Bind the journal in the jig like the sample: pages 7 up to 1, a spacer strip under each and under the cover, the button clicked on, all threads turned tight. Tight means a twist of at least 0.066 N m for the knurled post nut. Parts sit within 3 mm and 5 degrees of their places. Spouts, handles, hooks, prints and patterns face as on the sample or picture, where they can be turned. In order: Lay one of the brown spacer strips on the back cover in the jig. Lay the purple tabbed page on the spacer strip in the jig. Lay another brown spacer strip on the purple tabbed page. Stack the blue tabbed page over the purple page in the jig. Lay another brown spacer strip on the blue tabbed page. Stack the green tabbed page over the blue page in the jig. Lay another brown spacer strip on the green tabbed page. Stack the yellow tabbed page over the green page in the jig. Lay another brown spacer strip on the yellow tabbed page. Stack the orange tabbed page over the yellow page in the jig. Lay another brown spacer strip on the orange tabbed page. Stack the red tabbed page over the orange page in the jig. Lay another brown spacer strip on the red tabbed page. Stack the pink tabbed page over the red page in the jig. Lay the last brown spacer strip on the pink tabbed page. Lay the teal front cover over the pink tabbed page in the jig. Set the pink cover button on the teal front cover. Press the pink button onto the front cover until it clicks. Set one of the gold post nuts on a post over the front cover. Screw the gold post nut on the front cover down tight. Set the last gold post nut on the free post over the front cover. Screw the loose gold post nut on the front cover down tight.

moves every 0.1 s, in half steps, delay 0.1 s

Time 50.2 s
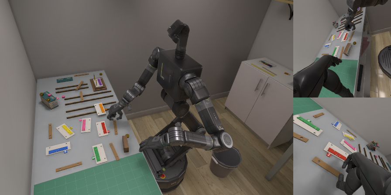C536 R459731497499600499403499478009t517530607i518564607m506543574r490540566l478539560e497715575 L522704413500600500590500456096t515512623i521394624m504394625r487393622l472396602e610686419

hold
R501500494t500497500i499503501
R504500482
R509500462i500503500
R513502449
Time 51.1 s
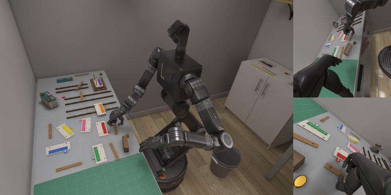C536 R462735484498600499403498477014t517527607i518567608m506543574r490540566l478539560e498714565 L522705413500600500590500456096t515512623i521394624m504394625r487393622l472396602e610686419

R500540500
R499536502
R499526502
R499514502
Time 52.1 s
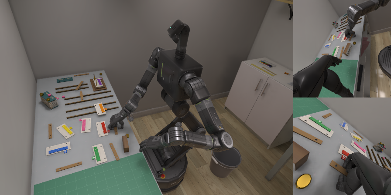C536 R462742484498600499403498477013t516527606i517567607m506543574r490540566l478539560e500715566 L522704414500600500590500456096t515512623i521394624m504394625r487393622l472396602e610686419

Ri500496501
Rt501503501i501496501
Ri501496501
Rt501502501i501496501
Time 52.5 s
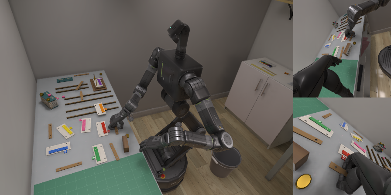C536 R462742484498600499403498477007t517531606i518562607m506543574r490540566l478539560e500715566 L522704414500600500590500456096t515512623i521394624m504394625r487393622l472396602e610686419

Rt501499500i499500500
Rt501500500i500499500m500500498r500500498l500500498
R500508504m500500497r500500497l501500497
R500502504t501501500i500498500m500500497
R498494504m500500497r500500497l501501498
R499480502
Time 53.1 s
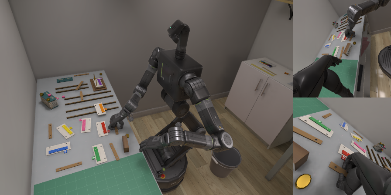C536 R462742484498600499403498477007t518531606i518561607m506543571r490540563l479539557e500715566 L522704413500600500590500456096t515512623i521394624m504394625r487393622l472396602e610686419

R499466502
R499460502t499502500m500500498r500501498l500500499
R499464502
R499476502i500497499l500500499
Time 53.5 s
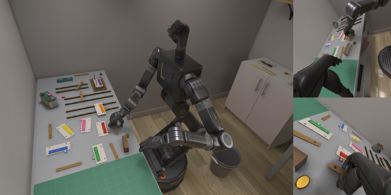C536 R462736484498600499403498477006t517531606i518561607m506543569r490541561l479540556e499714564 L522704413500600500590500456096t515512623i521394624m504394625r487393622l472396602e610686419

R499486502
hold
hold
hold
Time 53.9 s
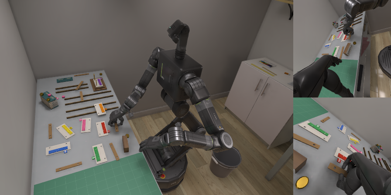C536 R462733484498600499403498477006t517531607i518561608m506543568r490541560l479540555e498713564 L522704413500600500590500456096t515512623i521394624m504394625r487393622l472396602e610686419

R495488511
R488472525
R475448548e472492526
R465430570498498499500e461488539
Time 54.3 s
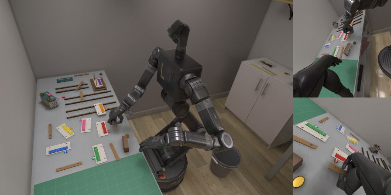C536 R460728489498600499403498477006t517531607i518561608m506543568r490541560l479540555e496713567 L522704413500600500590500456096t515512623i521394624m504394625r487393622l472396602e610686419

R453418593e455484556
R448424610499498497500e442474579
R443444619499498497500e447472597
R442466621e469478607
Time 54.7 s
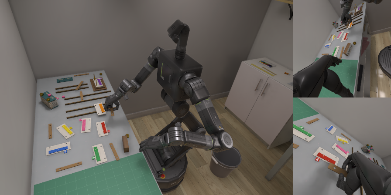C536 R450714510499600498403498475006t517531607i518561608m506543568r490541560l479540555e486708582 L522704413500600500590500456096t515512623i521394624m504394625r487393622l472396602e610686419

R442486621498496499500
R442494621
R442500621
R442500621501498498500
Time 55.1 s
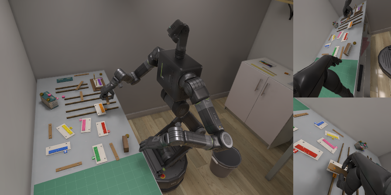C536 R438712534499600497404499474006t517531607i518561608m506543568r490541560l479540555e486705605 L522704413500600500590500456096t515512623i521394624m504394625r487393622l472396602e610686419

R442500621499498497500
R440500622498498499500
R441500620498498499500
R442500621498498499500
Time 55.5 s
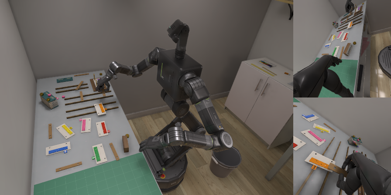C536 R426712559501600496404500472006t517531607i518561608m506543568r490541560l479540555e491698625 L522704414500600500590500456096t515512623i521394624m504394625r487393622l472396602e610686419

R443500619498498499500
R441500620
R441500618498498499500
R443500619498498499500
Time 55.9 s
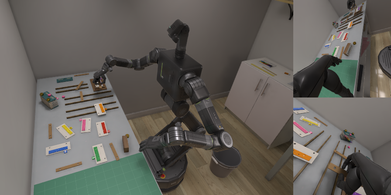C536 R415712583502600495405500470006t517531607i518561608m506543568r490541560l479540555e496690637 L522704414500600500590500456096t515512623i521394624m504394625r487393622l472396602e610686419

R443500619498498499500
R444500613500498500500
R451504598500498500500
R461510577
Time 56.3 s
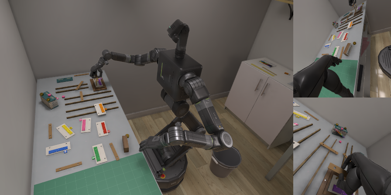C536 R404712606502600494405500469006t517531607i518561608m506543568r490541560l479540555e496684643 L522704414500600500590500456096t515512623i521394624m504394625r487393622l472396602e610686419

R472518553
R484522530
R494522513
R498516504500500500500
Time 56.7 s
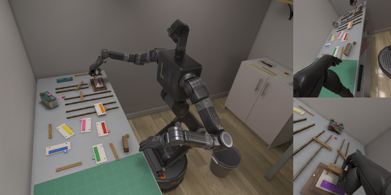C536 R400716614502600494405500468006t517531607i518561608m506543568r490541560l479540555e495684642 L522704414500600500590500456096t515512623i521394624m504394625r487393622l472396602e610686419

R500510500
R501506498
hold
hold
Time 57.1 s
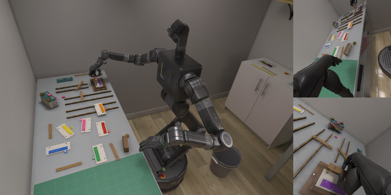C536 R401718614503600494405500468006t517531607i518561608m506543568r490541560l479540555e496684642 L522704414500600500590500456096t515512623i521394624m504394625r487393622l472396602e610686419

hold
R498498499
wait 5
R500498496
hold
hold
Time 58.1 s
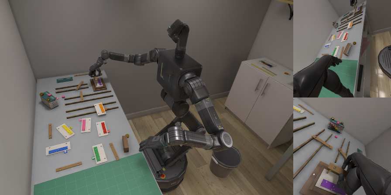C536 R400718613502600494405500469006t517531607i518561608m506543568r490541560l479540555e496684642 L522704414500600500590500456096t515512623i521394624m504394625r487393622l472396602e610686419

hold
R498500499498500499500
R496498498496500498500
hold
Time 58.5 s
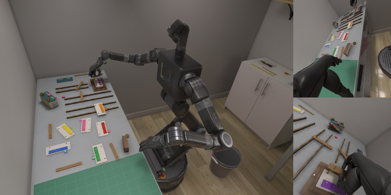C536 R400718613503600492405500468006t517531607i518561608m506543568r490541560l479540555e495684642 L522704414500600500590500456096t515512623i521394624m504394625r487393622l472396602e610686419

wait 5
R500500500
hold
R500500500
R500504500
R498508499
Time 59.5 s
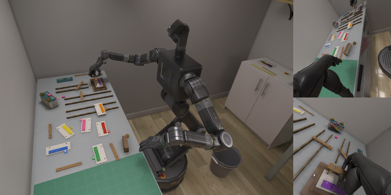C536 R400718613503600492405500468006t517531607i518561608m506543568r490541560l479540555e495685642 L522704414500600500590500456096t515512623i521394624m504394625r487393622l472396602e610686419

R496508498
R495506497
R496504498
R501504498
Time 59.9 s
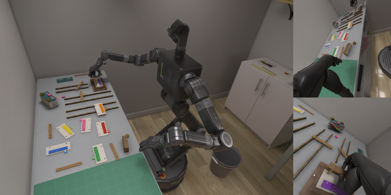C536 R400719613503600492405501469006t517531607i518561608m506543568r490541560l479540555e495685641 L522704414500600500590500456096t515512623i521394624m504394625r487393622l472396602e610686419

R504502500
R504502500
hold
R498502499
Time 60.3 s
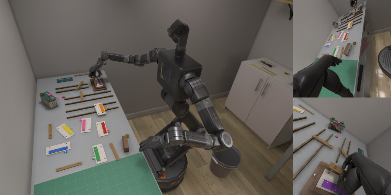C536 R400720613503600492405500468006t517531607i518561608m506543568r490541560l479540555e496685641 L522704414500600500590500456096t515512623i521394624m504394625r487393622l472396602e610686419

R498504499
R498504499
R498502499
hold
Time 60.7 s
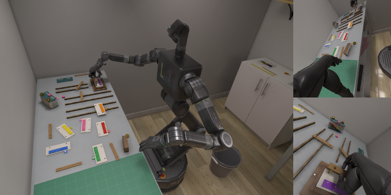C536 R400721613503600492405501469006t517531607i518561608m506543568r490541560l479540555e496686641 L522704414500600500590500456096t515512623i521394624m504394625r487393622l472396602e610686419

hold
hold
R498502499502500501500
R499502497504500502500
R501508498505500503500
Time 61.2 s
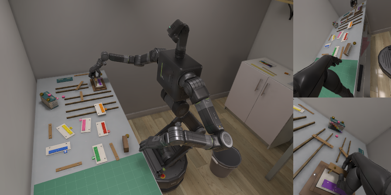C536 R400721613503600493405500469006t517531607i518561608m506543568r490541560l479540555e496686641 L522704414500600500590500456096t515512623i521394624m504394625r487393622l472396602e610686419

R501514498
R500522500503500499500
R498526499
R498528499
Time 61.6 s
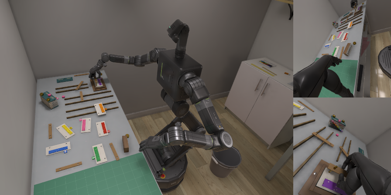C536 R400724613502600495405501468006t517531607i518561607m506543568r490541560l479540555e496687640 L522704414500600500590500456096t515512623i521394624m504394625r487393622l472396602e610686419

R501536498
R500544500
R498552499501500498500
R498544499t501501500
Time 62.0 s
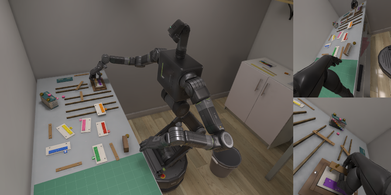C536 R400728613501600495405499468004t517532606i518559607m506543565r490541560l479540555e497689639 L522704414500600500590500456096t515512623i521394624m504394625r487393622l472396602e610686419

R504548502t501501500i500499500
R505548503t501501500i500499500
R505548503m500499504
Rt500499500i500502500r500499504l500500501
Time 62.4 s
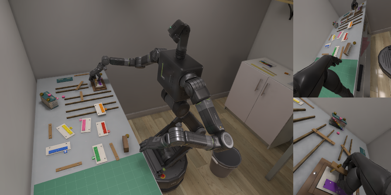C536 R399730613499600497405498468002t518534606i519558607m507544562r490542557l479540555e496689638 L523705413500600500590500456096t515512623i521394624m504394625r487393622l472396602e610685419

Rt499496501i499506501m500500509r500500505l501499502
Rt500494501i499508501m500500509r500499505l501498503
R510544502t500495501r500497507l501499503
Rt500497500m499500510r500498510
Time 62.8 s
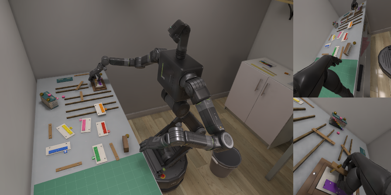C536 R399730613499600497405498468010t517529607i518564608m507543562r490541558l479538557e496689638 L522705413500600500590500456096t515512623i521394624m504394625r487393622l472396602e610685419

Rm499500511r500499510
Ri500501500m499501512r499500511l500501501
Rm499501512r499502509
Rm499502513r499502510
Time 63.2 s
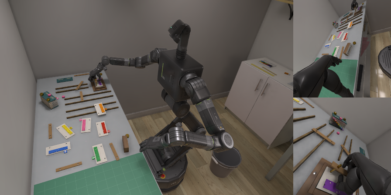C536 R399729613498600498405498469012t517527606i517566608m506543565r490539561l479539559e496689639 L523704413500600500590500456096t515512623i521394624m504394625r487393622l472396602e609685419

Rm500502513
Rm500502514
Rt499494500i499505500m500503514r500501510
Ri499506500m499503515
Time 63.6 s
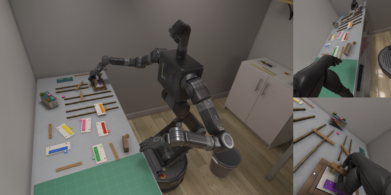C536 R399729613498600498405497469013t517527606i517567608m507543568r490540563l479539559e496689639 L523705413500600500590500456096t515512623i521394624m504394625r487393622l472396602e609685419

Rm499504515r500501510
Rm499504515
Rm499504512
Rm499502508
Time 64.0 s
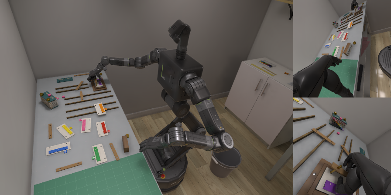C536 R398730612498600498405498468024t517521606i517573608m506547582r490540563l479539559e496689638 L522704413500600500590500456096t515512623i521394624m504394625r487393622l472396602e610685419

Rm500500505
Rm500499503r499501512
Rm500498502
Rm500497500
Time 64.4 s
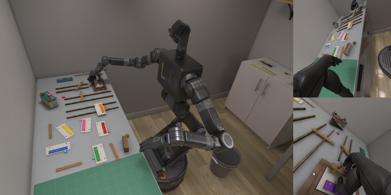C536 R398730612499600498405498468024t517521606i517573608m505548584r490540563l479539559e496689638 L522704413500600500590500456096t515512623i521394624m504394625r487393622l472396602e610685419

R510540507m500496500r499501513
R512530508m501496498
R512510508m501495498r500501513
R510490507m501496496r500501513
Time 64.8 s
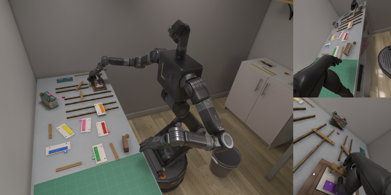C536 R399729612500600498405499468024t517521606i517573608m506547584r490540566l479539559e496689639 L522705413500600500590500456096t515512623i521394624m504394625r487393622l472396602e610685419

R508470506m500496495r500501510
R504452506r499502506
R499444506m500498494r500501500
R496450509m500500495r500500493
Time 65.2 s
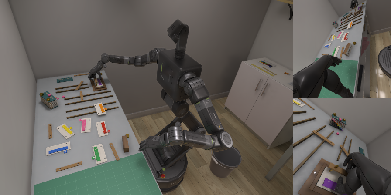C536 R400722614502600496405501468021t517521606i516573608m506542578r489541577l479539559e496685642 L522704414500600500590500456096t515512623i521394624m504394625r487393622l472396602e610686419

R491464523m500501497r500500493
R485472535r500499492
R485480535m500501500
R489486528
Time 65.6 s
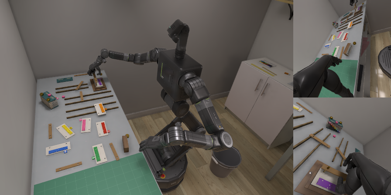C536 R398715619502600496405500469022t517521606i516573608m506543574r490541569l479539559e494681643 L522704414500600500590500456096t515512623i521394624m504394625r487393622l472396602e610686419

R495494515r500500498
hold
hold
hold
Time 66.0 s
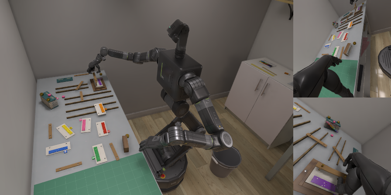C536 R397714622502600496405500468022t517521606i516573608m506543574r490540566l479539559e493681643 L522704414500600500590500456096t515512623i521394624m504394625r487393622l472396602e610686419

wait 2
R501494498
R499490497
R498482499
R498476499
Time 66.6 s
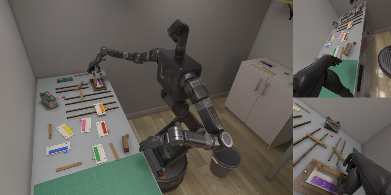C536 R397713622502600496405500468022t517521606i516573608m506543574r490540566l479539559e493680643 L522704414500600500590500456096t515512623i521394624m504394625r487393622l472396602e610686419

R500478500
R500484500
hold
hold
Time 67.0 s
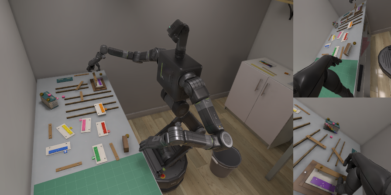C536 R397709622502600496405500469022t517521606i516573608m506543574r490540566l479539559e493679644 L522704414500600500590500456096t515512623i521394624m504394625r487393622l472396602e610686419

hold
hold
Rt513507503i500507503m500500505r500500501
Rt537525501i501528509m499511531r500498514l501498505
Rt548544490i505553501m497554551r497523546l497506529
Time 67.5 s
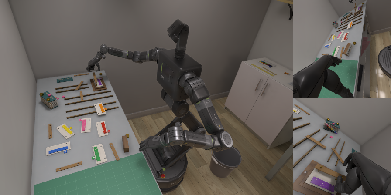C536 R397709622502600496405500468020t532529610i516583613m506544585r490539570l479539560e493679644 L522704414500600500590500456096t515512623i521394624m504394625r487393622l472396602e610686419

Rt537558475i507555490m498597528r492574548l487540544
Rt507558466i509539481m500596493r493604512l477575524
Rt489541474i506515489l483574497
Rt487521486i503506495m501513491r501527487l494536490
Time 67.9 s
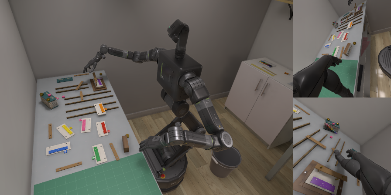C536 R397709622502600496405501468033t565596578i525640600m504648607r482636606l459606598e493679644 L522704414500600500590500456096t515512623i521394624m504394625r487393622l472396602e610686419

Rt493505499i502498503m500492507r501502498l499510493
Rt496494509i502491509m500447522r502471517l501493505
Rt491485516i502479517m500404497r504422508l508460512
Rt481480516i502476516m501407455r506404468l518427490
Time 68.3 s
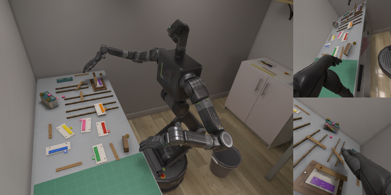C536 R397709622502600496405500468001t554596584i528631609m504592626r485604620l460602600e493679644 L522704414500600500590500456096t515512623i521394624m504394625r487393622l472396602e610686419

Rt479483510i501484510m502447442r505432443l517434459
Rt485490504i500489505r503478449l517468454
Rt494498499i500494503m500499489l505495472
Rt498498501m500500494l500500493
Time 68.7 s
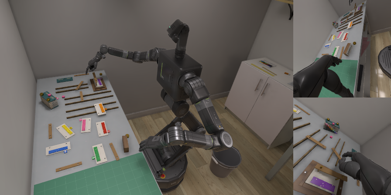C536 R397709622502600496405500469000t533580594i529612621m506539569r490537561l478537559e493679644 L522704414500600500590500456096t515512623i521394624m504394625r487393622l472396602e610686419

Rm500501495r500501497l500501496
R501498503t500498501i500499500
R505500509
R511502519502498501500t500499500l500500499
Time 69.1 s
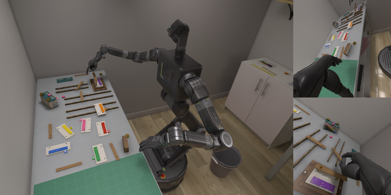C536 R398709623502600496405500469000t533579594i529610622m506540564r490538558l478538555e493679644 L522704414500600500590500456096t515512623i521394624m504394625r487393622l472396602e610686419

R516506527502496501500
R520506538504494502500
R522508546504494502500
R525508550504494502500
